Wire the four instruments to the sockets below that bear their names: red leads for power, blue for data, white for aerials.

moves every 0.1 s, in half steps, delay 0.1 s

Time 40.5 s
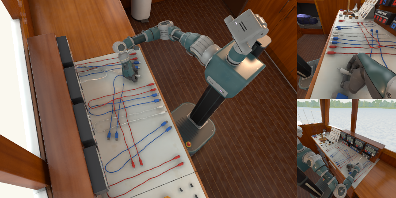C562 R505788437553585504501504400011t517528607i518565607m506543574r490540566l479539560e549746498

R501472498
R496460515504500501500
R492462537515502500500
R484474566525500498500
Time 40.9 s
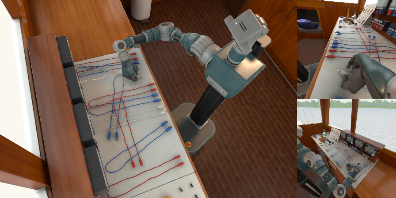C562 R505784436553585499501498400012t517528606i517566608m506543574r490540566l479539560e549747498

R478488583533500499500
R481504570529500500500
R490516545518500501500
R497524520
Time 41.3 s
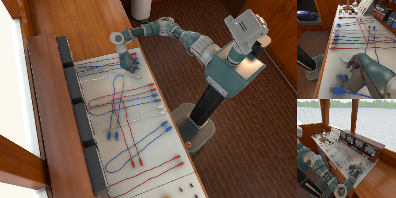C562 R501781451553583514500517401012t517528606i517566608m506543574r490540566l479539560e547740501

R500526506
R502522499502500501500
R503518497500500500500
R501512488494500500500e497502497
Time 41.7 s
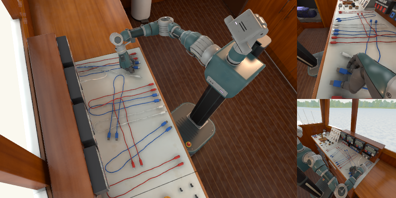C562 R500786454553583517500521402012t517528606i517566608m506543574r490540566l479539560e547740501

R502508478483500502500e499510496
R503506474469500500500
R504508478461500500500
R504506486471500500500
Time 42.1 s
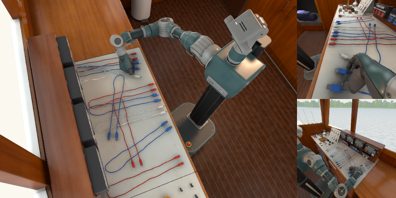C562 R500788450553584508500509400011t517528606i518565607m506543574r490540566l479539560e548742500

hold
hold
hold
hold
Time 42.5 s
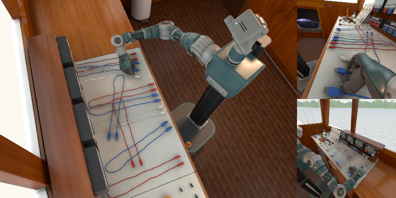C562 R500788448553585497500497400012t518528606i517566608m506543574r490540566l479539560e549746499

Rt499501501
Rt499502501i500498500
R507502496500492500500t499505500i501495500
R514502495500486500500
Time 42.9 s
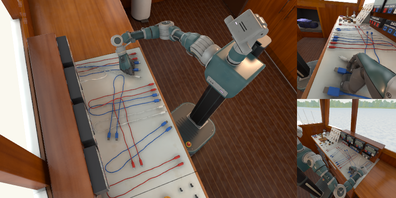C562 R500788448553585498500497400011t518528606i517565608m506543574r490540566l479539560e549746499

R512502495500486500500i500495500
R509502498498490499500i500495500
Rt499498501i500499500
R506502500500498500500t500502499i501495498m500500499r500500499l500500499
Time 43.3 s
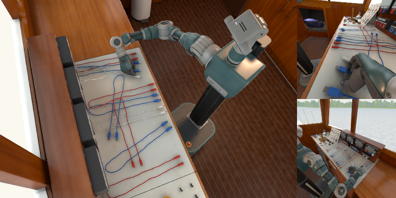C562 R501788448553585502509496400005t518532606i518560609m506543574r490540566l479539560e547745498

R506500500500498500500t501507497i502491495m500500497r500500497l500500497
R504496499t501510496i502488494
R502488499i502490495m500500497r500500497l501500497
R502478499t500506498i501493497m500500497r500500497l501501498
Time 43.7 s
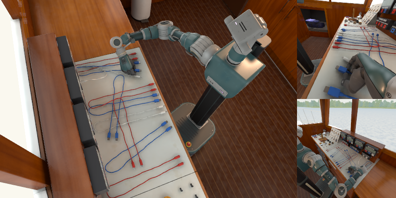C562 R502788448553585502510496401004t518532606i518559608m506544571r490540563l479539557e547745498

R501464496t500504498i501494497m500500497l501501498e492474508
R497450489503502503500m500500497r500500497l500500498e488458513
R488440474519510522500m500500497r500500497l500500498e497458518
R482438458538520545500t500504498m500500497l500500498
